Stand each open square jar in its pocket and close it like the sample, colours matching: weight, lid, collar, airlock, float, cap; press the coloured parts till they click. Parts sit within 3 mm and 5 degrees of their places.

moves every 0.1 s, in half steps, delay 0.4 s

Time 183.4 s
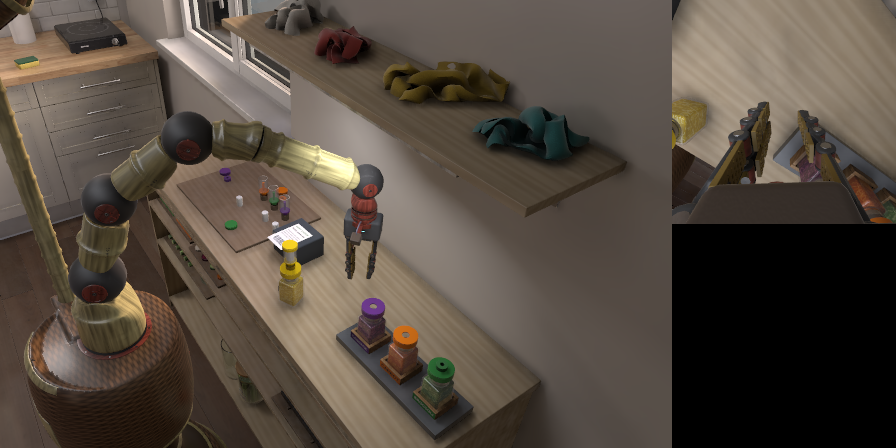C537 R523746526500600500598500478035e426639506

B504498500
B512493500
B521487500
R504502501 B526484500
B524486500
B516490500
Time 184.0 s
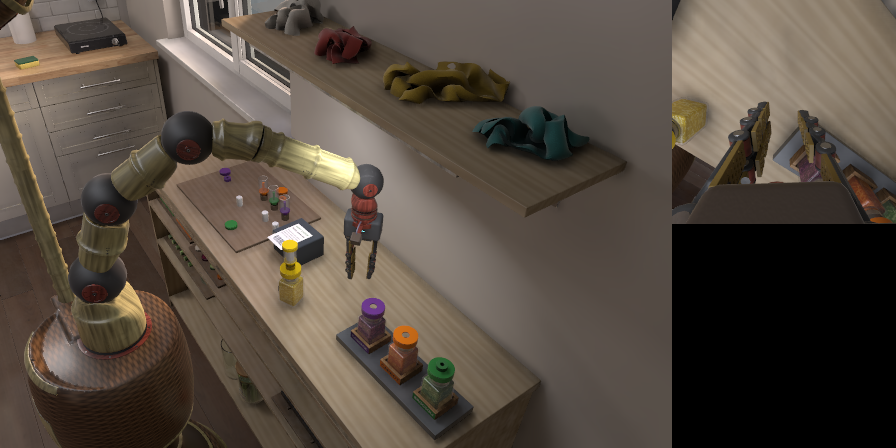C537 R524746526500600500598500478035e427639506

hold
hold
hold
hold
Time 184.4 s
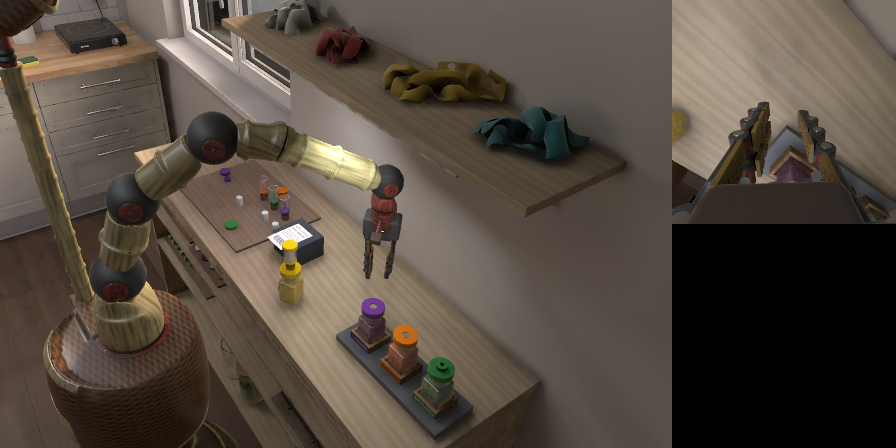C537 R536748528500600500598500478035e438639508

hold
hold
hold
hold
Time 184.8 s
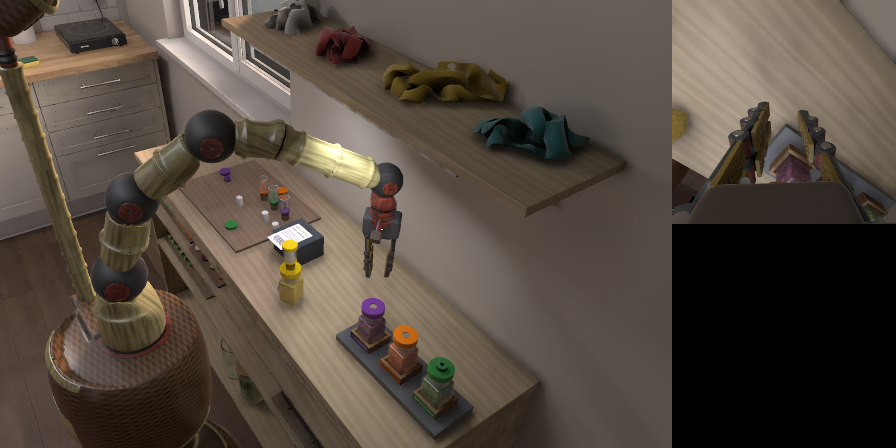C537 R535746527501600500598499478035e439639507

hold
hold
R489496513
R480496529
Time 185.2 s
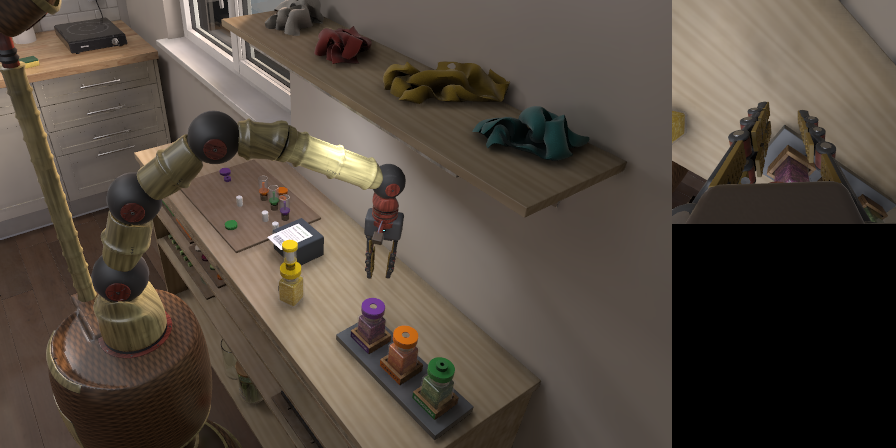C537 R536747527500600500598500478035e439639507

R464496551
R455496567
R445496585
R440494594
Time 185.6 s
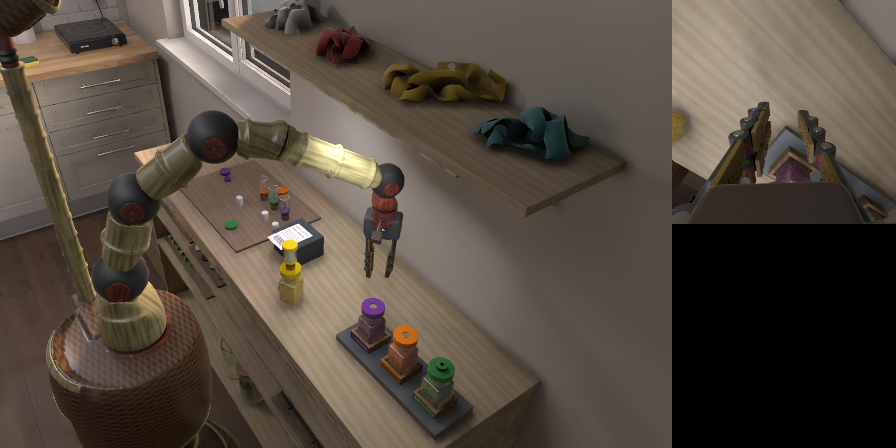C537 R535747529500600500598500478035e439639508

R436496599
R435496601
R435496601
R435496601
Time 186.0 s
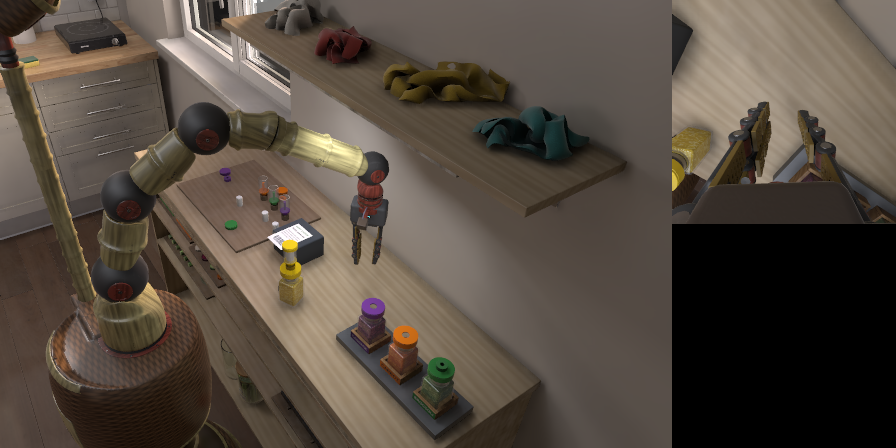C537 R526746544501600499598499478035e434637512

R436494599
R436494599
R436494599
R436496599
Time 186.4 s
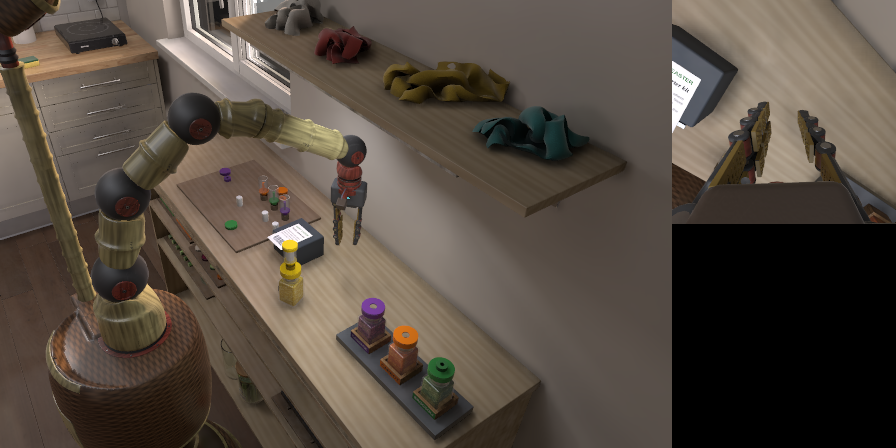C537 R513746564501600499598499478035e427635519

R436496597
R436496597
R438496598
R438496598
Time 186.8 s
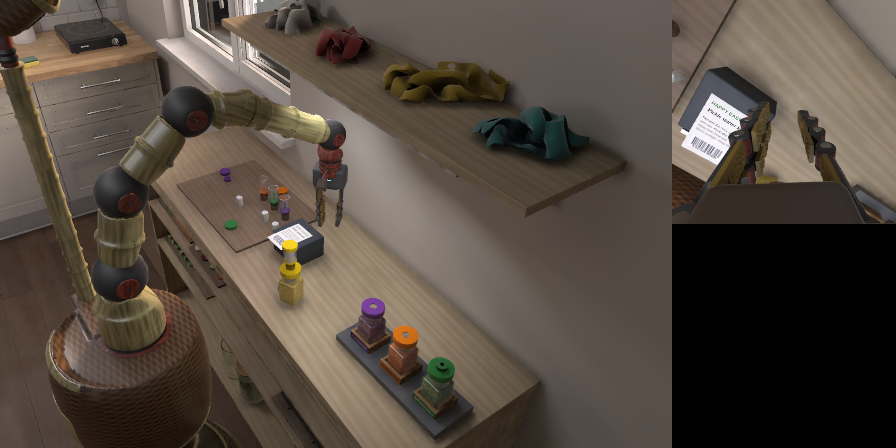C537 R501746585501600499598499478035e422634527

R438496598
R436494597
R437496595
R439496596
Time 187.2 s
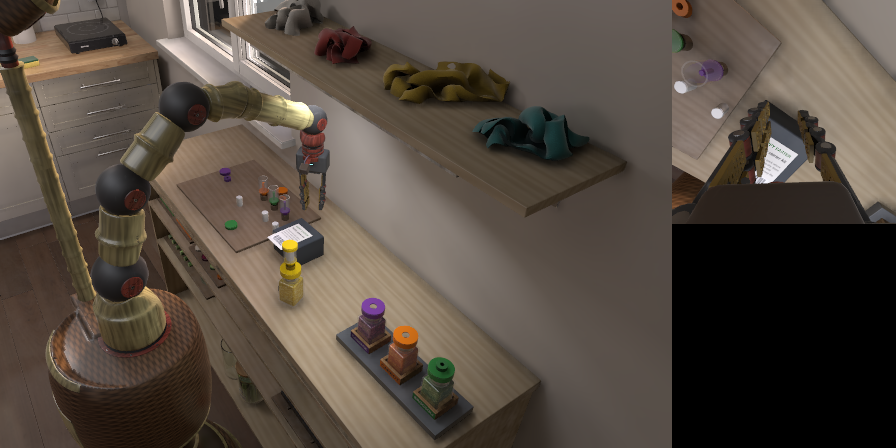C537 R488746605501600499598499478035e419636535

R443496589
R446496581501498503500
R453496571
R461502561
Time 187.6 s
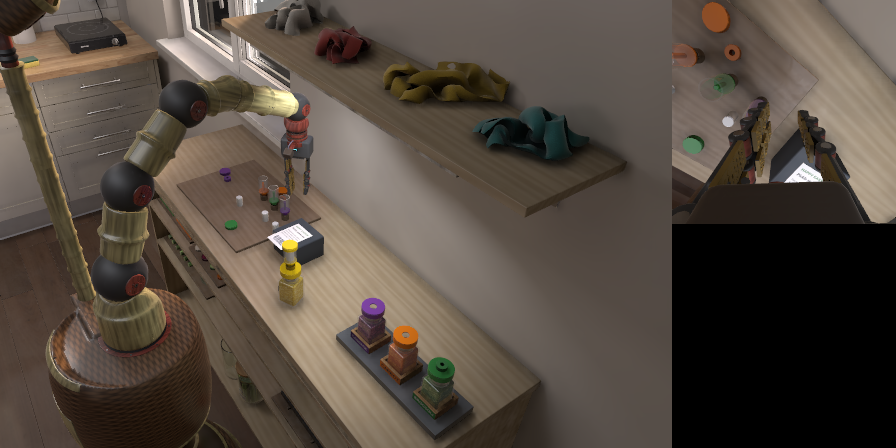C537 R475745625501600499598499478035e416639545

R471518543
R480532529
R489548513
R494556504
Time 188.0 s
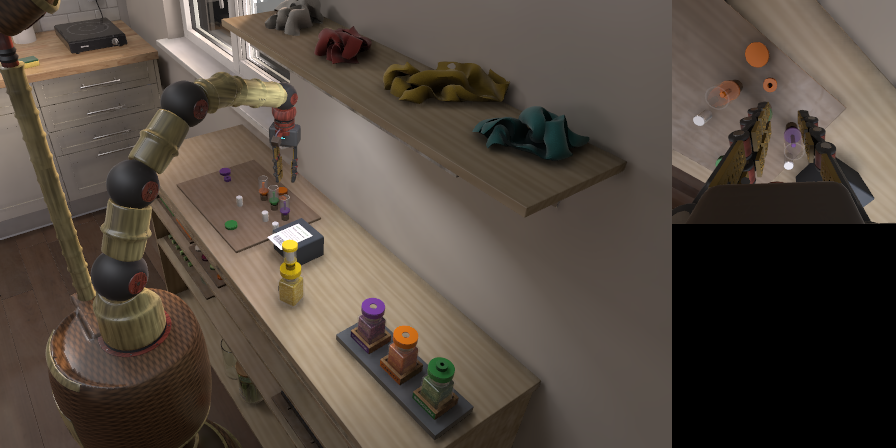C537 R465745642500600499598499479035e414643555

R499554497
R499542497
R501526498
R499514496
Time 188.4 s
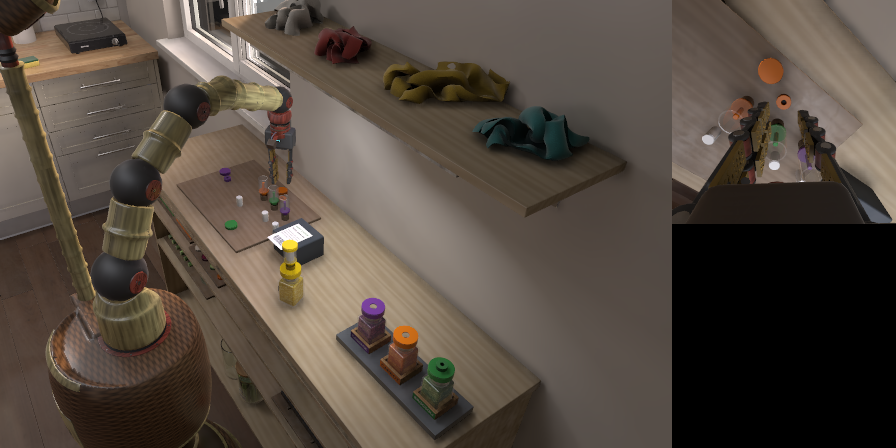C537 R461753648500600499598500479035e413648560

R499506496
hold
hold
hold
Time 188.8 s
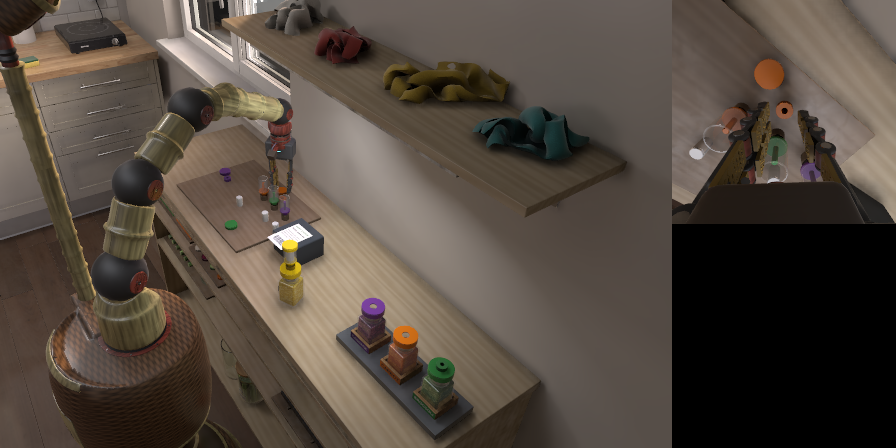C537 R461762648500600499598500479035e414651563

hold
hold
R502496494
R504496493
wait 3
R498508499
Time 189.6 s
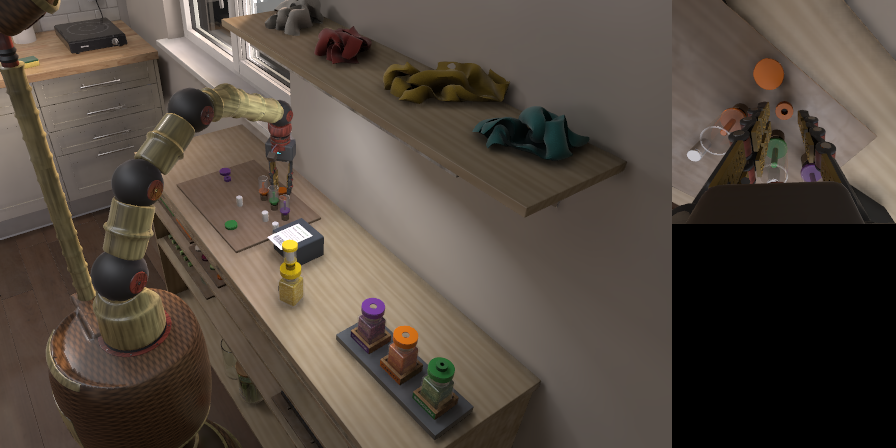C537 R461763648500600500598500479035e415651563

R498520499
R498530499
R498526499502502501477
R499520497
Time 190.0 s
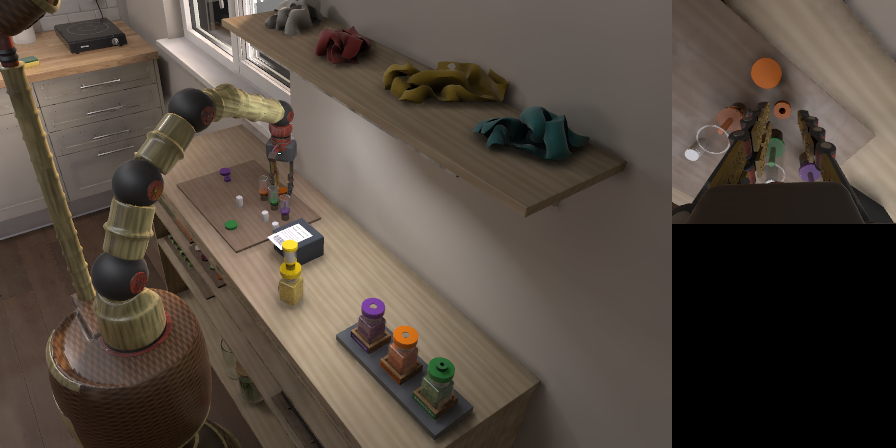C537 R462763648500600500598500479035e415651562

R499510496
R499504497
hold
hold
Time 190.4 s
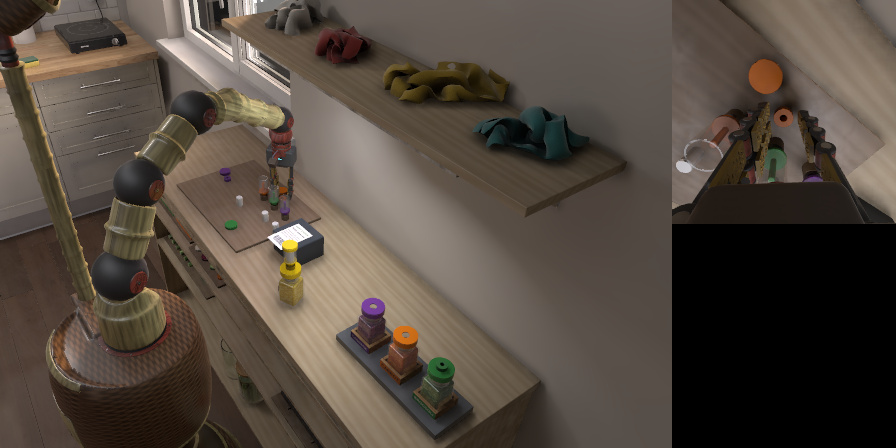C537 R461769648500600500598500478035e415653564

hold
hold
hold
R499482496
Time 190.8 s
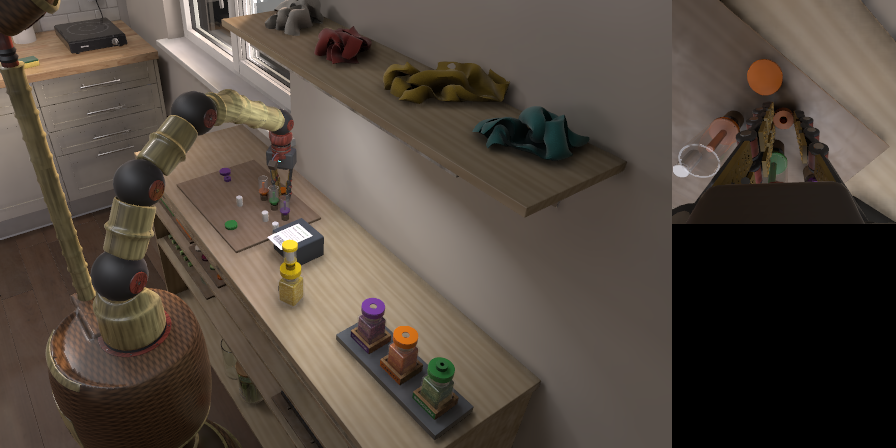C537 R461770648500600500598500478024e416654564

R499464496
R501436498
R499420496500502500500
R501412496500504500500
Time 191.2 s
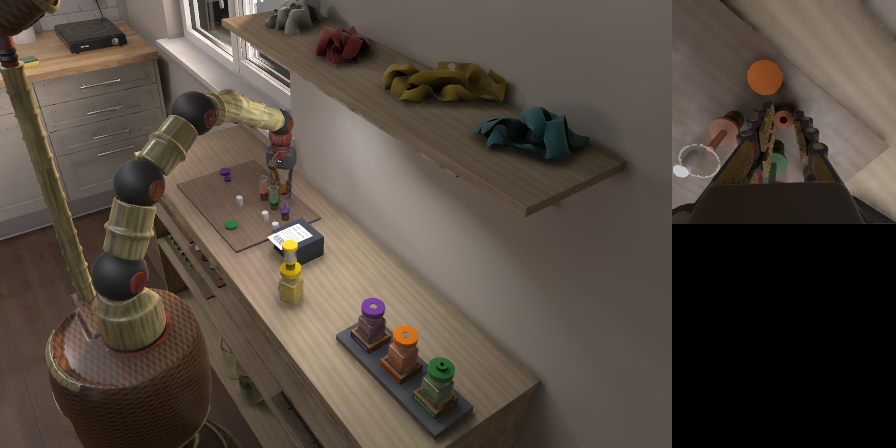C537 R461770648500600500598500478024e416654564

R501420492498504499500
R506434483498504499500
R513448468500504500500
R524466447500506500500
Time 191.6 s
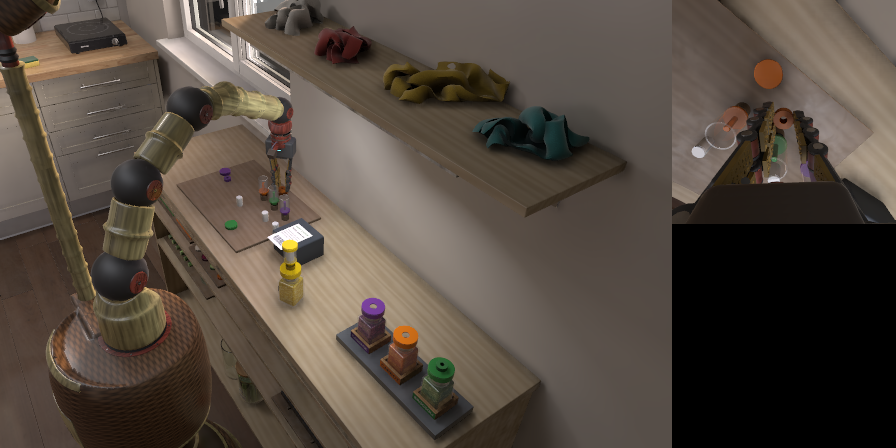C537 R461758648500600501597500477023e414650562

R533478427500508500500
R541488408499508502500
R546490399500510500500
R550488394500510500500
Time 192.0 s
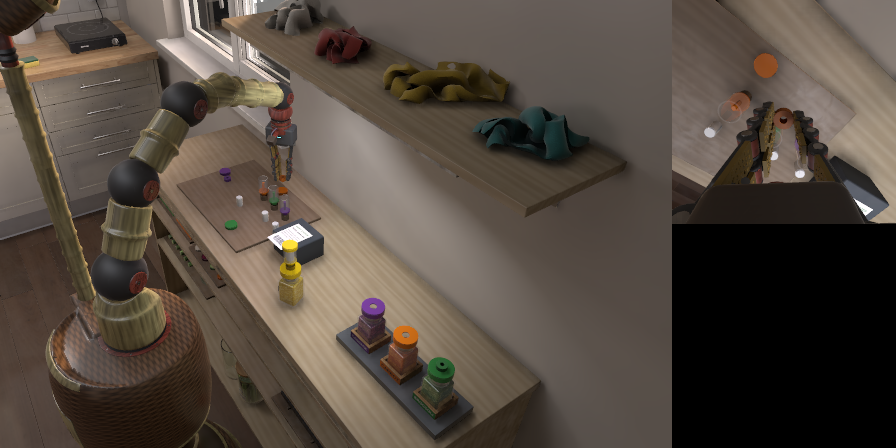C537 R463746644500600500597500474023e413645557

R550488392498510499500
R551490390498512499500
R550490392498512499500
R548488392498512499500
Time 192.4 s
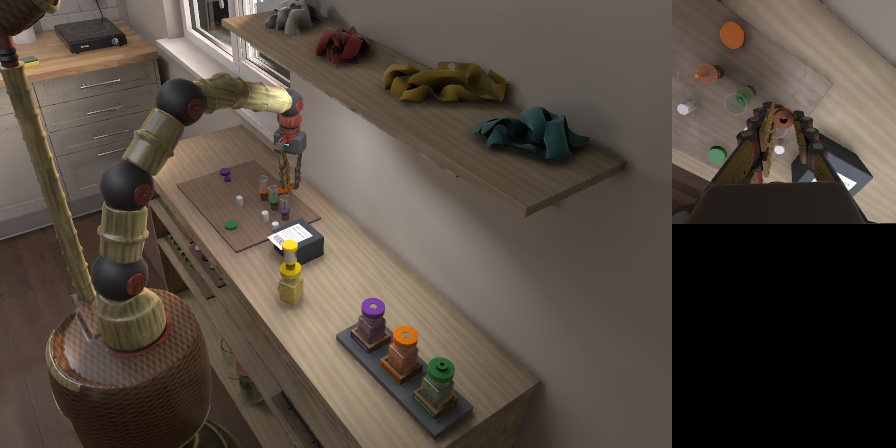C537 R472744626500600501595500468023e414639546

R548488392498512499500
R550490392498514499500
R550490392498514499500
R550488392498514499500
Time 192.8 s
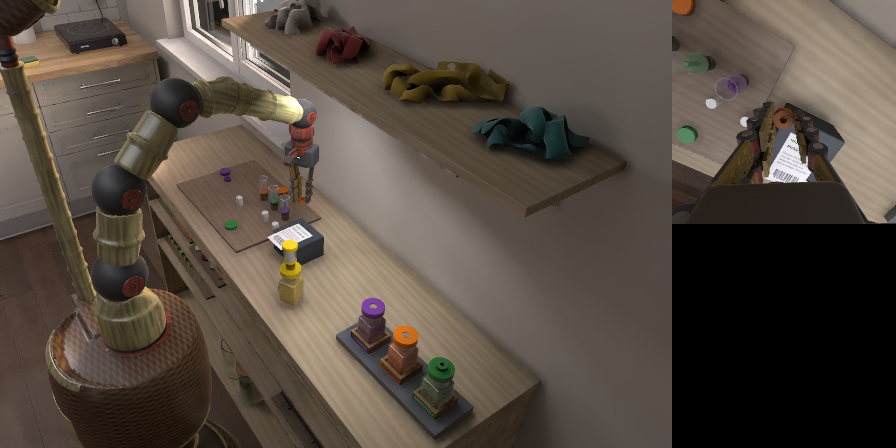C537 R482742604500600501592501461023e414633534

R549488390498514499500
R551488390498514499500
R550488392498514499500
R550490392498514499500
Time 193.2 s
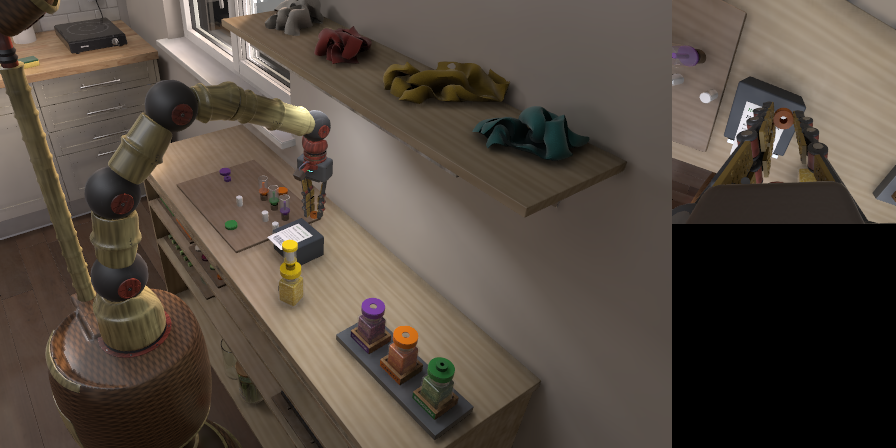C537 R492741583500600501588501452023e415630525

R550490392498514499500
R550490392499514497500
R550488394499512497500
R550488394498512499500
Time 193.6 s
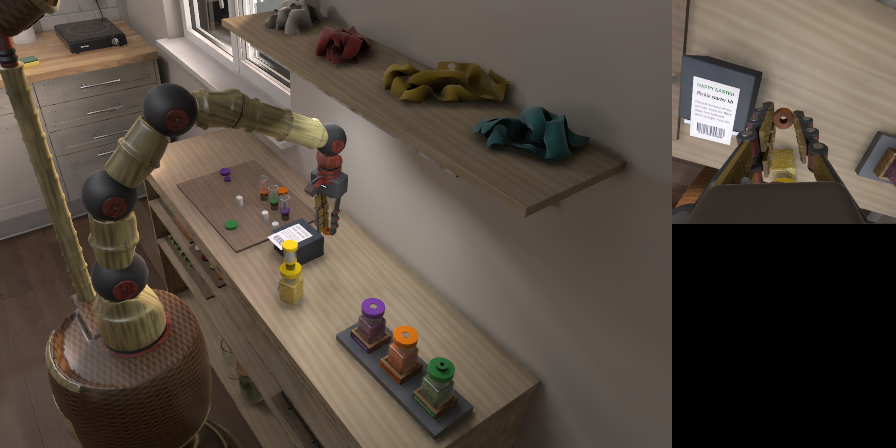C537 R502739561500600500583501444023e416629516

R550488394498512499500
R548490394498514499500
R548490394498512499500
R548490394498512499500
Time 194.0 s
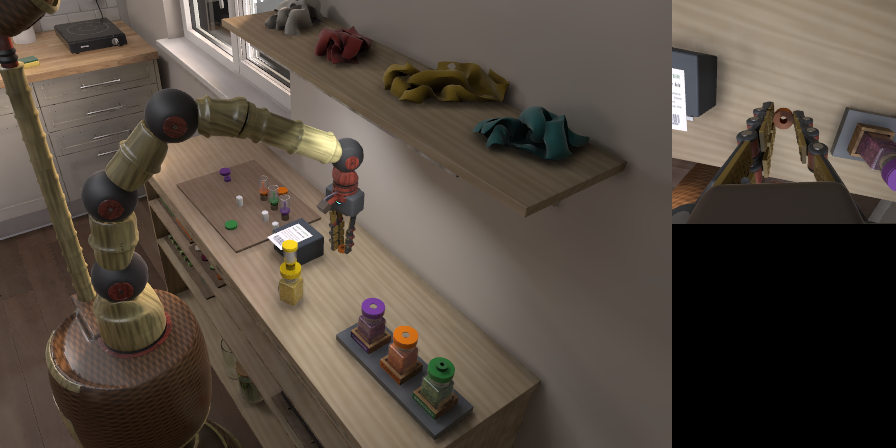C537 R513737540500600501577500436023e419629509

R550488394498512499500
R548488394499510497500
R547488396499510497500
R547490396498510499500
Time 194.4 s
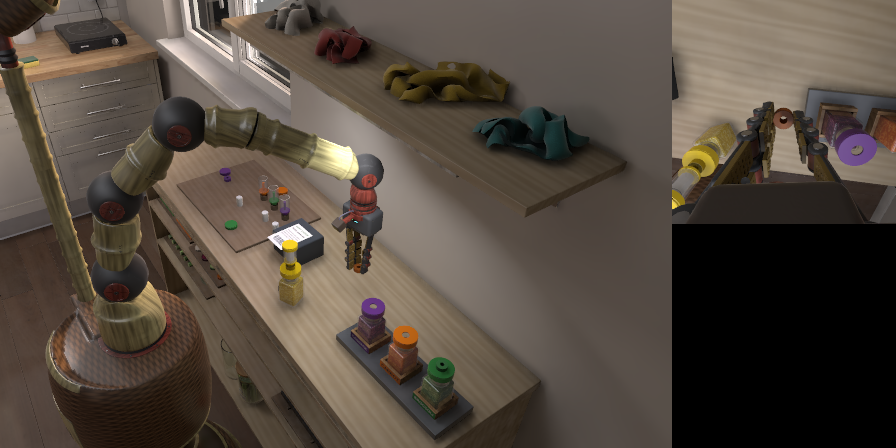C537 R523736518499600500571501430023e425630503

R546488399498508499500
R541490406498506499500
R538490416499506497500
R533490427499506497500
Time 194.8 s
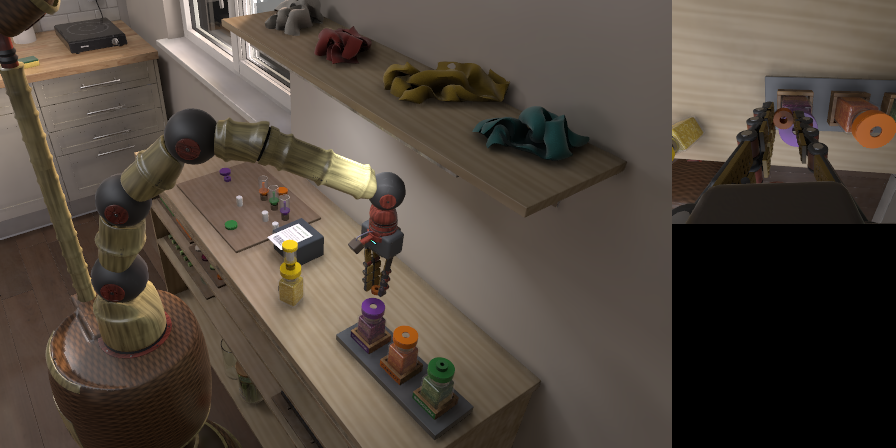C537 R533734496500600501566501425023e432633496

R527494437
R520500452498502499500
R514504465
R508508477
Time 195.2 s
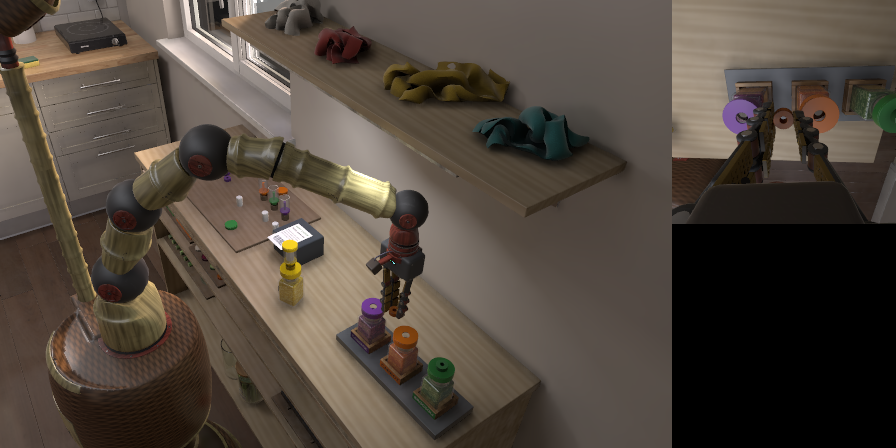C537 R542733478500600501562501421023e440637489

R502508488
R499506497
hold
hold
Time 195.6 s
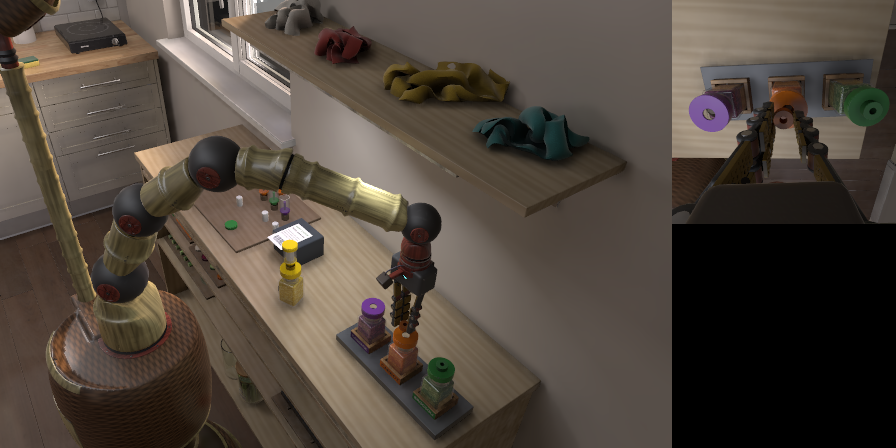C537 R547734468500600500561500421023e445641484

hold
hold
R496496501
R494496504
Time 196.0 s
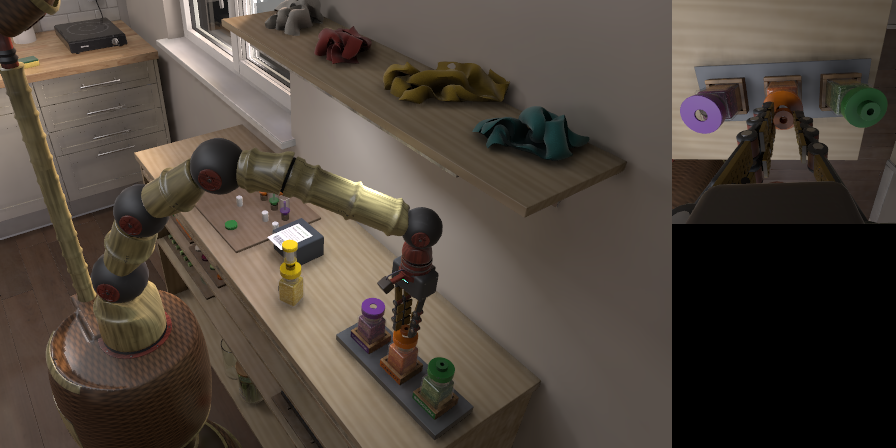C537 R547735467500600500561500421023e446642484

hold
R495496503
hold
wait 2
R499500502
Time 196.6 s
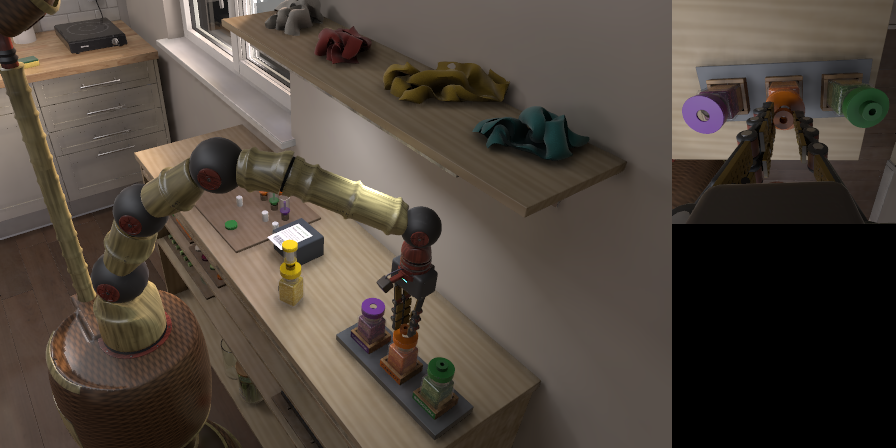C537 R547735468500600500561500421023e445641484

R500502500
R500506500
R500506500
R497506501
R497504501
hold
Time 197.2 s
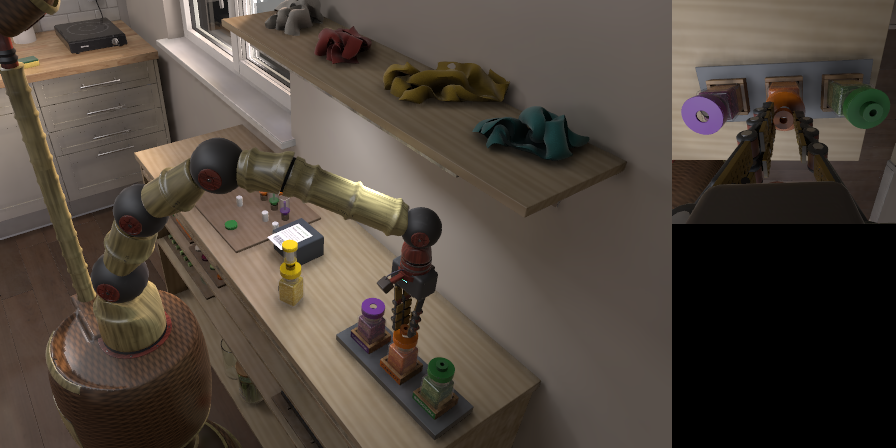C537 R547736468500600500561500421023e446642484

hold
hold
R496500499
R496502501
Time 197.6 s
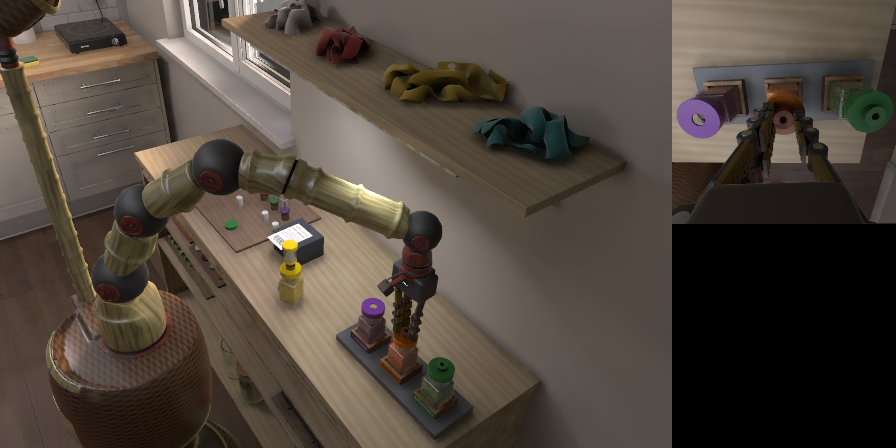C537 R547738468500600500561500421023e446642484

R496506501
R496510501
R496514501
R496518501
R496520501
hold
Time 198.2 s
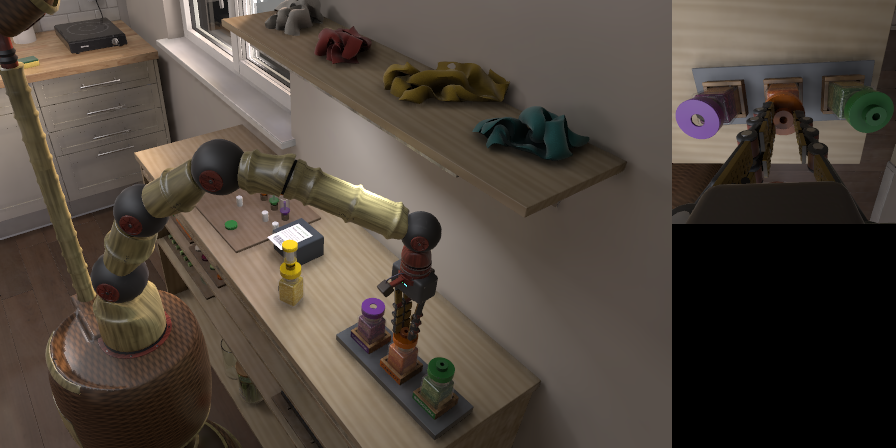C537 R547738468500600500561500421023e446642484

hold
R496510501
R496502501
R496498501
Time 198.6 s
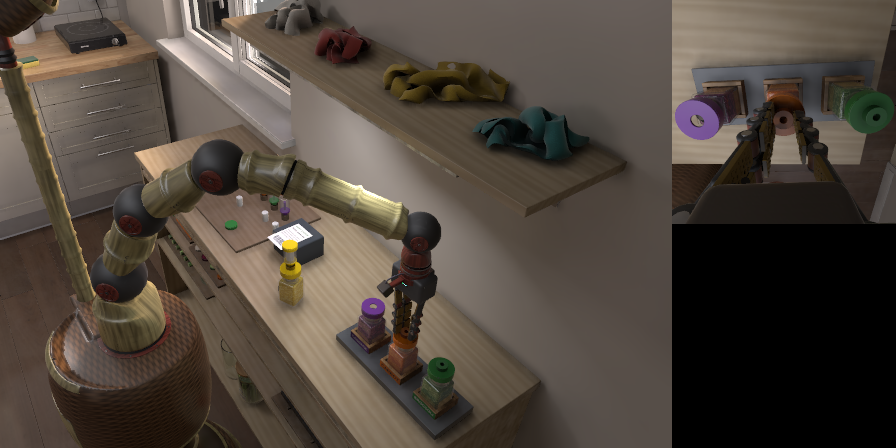C537 R547738468501600500561499421023e447643484

R496496501500500500515
hold
hold
hold
R497494501
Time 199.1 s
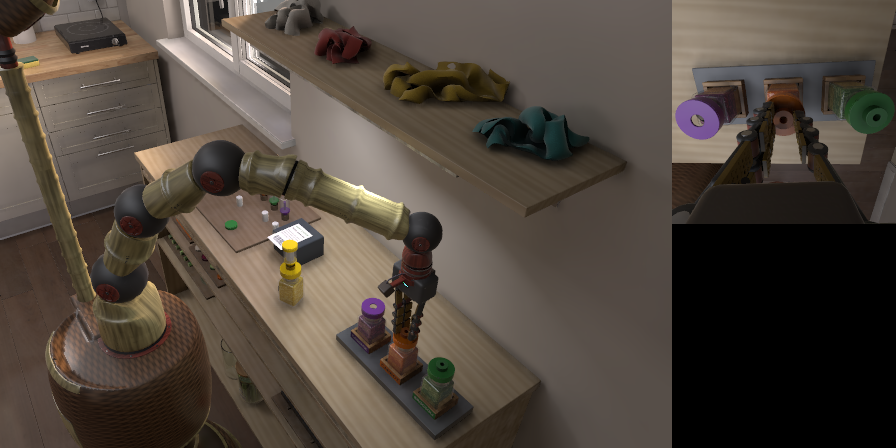C537 R548738468500600500561500421023e447643484

hold
R497492501
R496484499
R495474503500500500504
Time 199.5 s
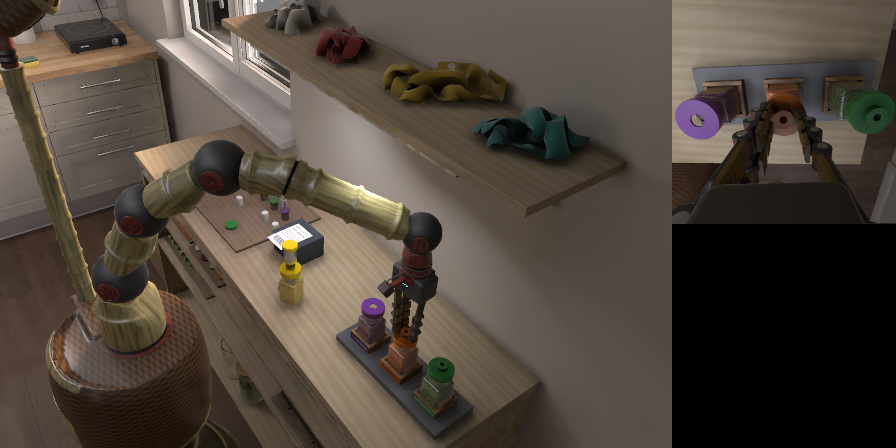C537 R547738468500600500561500421034e446643484

R487472513
R479478527
R465486548500498500500
R455492567500496500500
